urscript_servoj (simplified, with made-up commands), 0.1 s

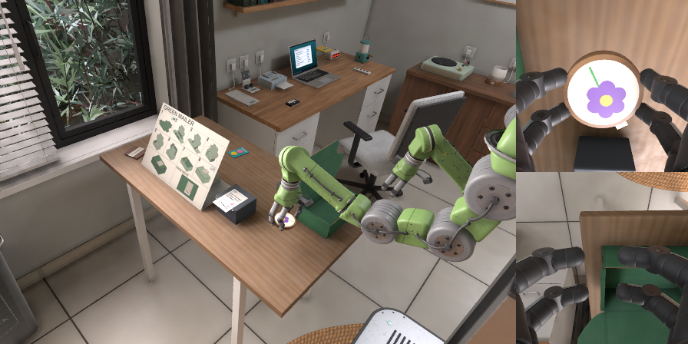R joints -21 -47 67 106 112 152 45, 352 -112 169, 21 0 -98, 0 100 0, 25, tips 19 -21 131, 18 20 131, -18 20 130, -18 -20 131. L joints 5 9 47 53 124 142 29, 563 243 115, -1 0 -100, 0 100 0, 62, tips 19 40 146, 18 -38 143, -18 -38 144, -18 41 146. Torso joints 712. Base. Camera 107 974 953, 50 -62 -60, -74 -67 7
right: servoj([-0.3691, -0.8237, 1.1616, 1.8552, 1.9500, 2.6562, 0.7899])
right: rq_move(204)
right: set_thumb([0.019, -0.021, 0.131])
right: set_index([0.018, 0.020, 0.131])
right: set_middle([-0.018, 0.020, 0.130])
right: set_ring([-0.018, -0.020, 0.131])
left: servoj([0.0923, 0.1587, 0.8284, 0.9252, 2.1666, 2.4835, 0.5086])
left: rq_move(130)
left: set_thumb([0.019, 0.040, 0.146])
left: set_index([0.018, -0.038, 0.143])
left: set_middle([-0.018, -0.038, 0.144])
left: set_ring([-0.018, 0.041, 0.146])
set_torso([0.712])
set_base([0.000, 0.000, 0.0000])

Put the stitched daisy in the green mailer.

right: servoj([-0.3698, -0.8245, 1.1677, 1.8504, 1.9467, 2.6601, 0.7871])
right: rq_move(203)
right: set_index([0.018, 0.021, 0.131])
right: set_ring([-0.018, -0.021, 0.131])
left: servoj([0.0168, -0.0453, 0.9713, 1.0233, 2.0766, 2.5988, 0.4868])
left: rq_move(160)
left: set_thumb([0.019, 0.032, 0.145])
left: set_index([0.018, -0.028, 0.142])
left: set_middle([-0.018, -0.028, 0.142])
left: set_ring([-0.018, 0.030, 0.146])
set_base([0.000, 0.000, -0.0001])
